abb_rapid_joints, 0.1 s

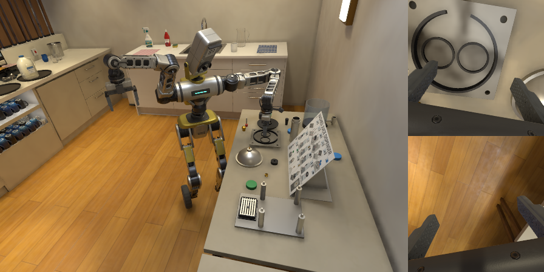R joints 142 -13 98 79 41 104 106, 345 -429 461, 0 0 -100, -10 100 0, 110. L joints 64 92 -73 131 -97 83 94, 297 359 107, 1 3 -100, 81 -58 -1, 103. Torso joints 362. Base. Camera 1454 -307 941, -81 18 -55, 27 96 -8
T_ROB_R: MoveAbsJ [142.2,-12.7,97.8,78.7,40.5,103.7,105.8], vmax, fine, tool0;
T_ROB_R: g_MoveTo 110.0;
T_ROB_L: MoveAbsJ [63.7,91.6,-73.0,130.8,-97.2,82.9,94.4], vmax, fine, tool0;
T_ROB_L: g_MoveTo 102.7;
Set_torso [361.6];
Set_base [0.0,0.0,0.0];

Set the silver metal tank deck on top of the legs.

T_ROB_L: MoveAbsJ [61.3,92.2,-74.9,129.9,-98.3,79.0,97.7], vmax, fine, tool0;
Set_base [0.2,0.0,0.0];
